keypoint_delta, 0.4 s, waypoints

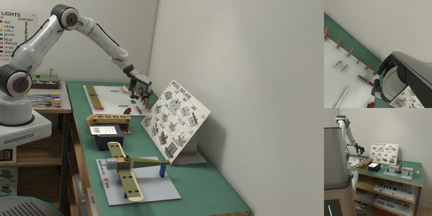R -15 716 1821, 10 99 -11, 95 -7 29, 6, tips 24 46 155, 25 87 157, 9 61 105, -14 57 94, -30 56 85. Base. Camera 793, 6 38 92, 99 -16 0

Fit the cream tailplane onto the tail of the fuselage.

R500545500500500500500500500t500500500i500499500m500500500r500500500l500500500 B500500500
